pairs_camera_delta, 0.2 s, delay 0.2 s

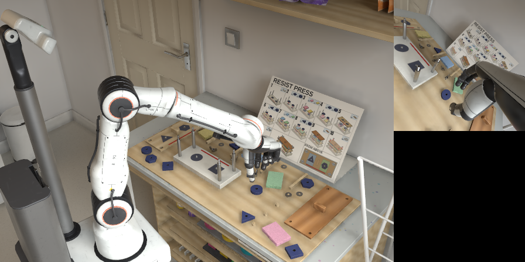R 212 142 1656, 6 83 55, 47 -51 72, 55, tips 22 28 176, 33 105 178, 9 106 178, -14 57 94, -30 56 84. Base. Camera 1185, -5 -83 -56

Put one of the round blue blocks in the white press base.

position x=+3 y=+18 z=+30 rotation rx=-0.3 ry=-5.2 rz=-3.4 grip=+1 thumb thumb_x=+0 thumb_y=+0 thumb_z=+0 index index_x=+0 index_y=+0 index_z=-1 middle middle_x=+0 middle_y=+0 middle_z=-1 ring ring_x=+0 ring_y=+0 ring_z=+0 little little_x=+0 little_y=+0 little_z=+0 | base forward=+0 left=+0 turn_left=+0.0
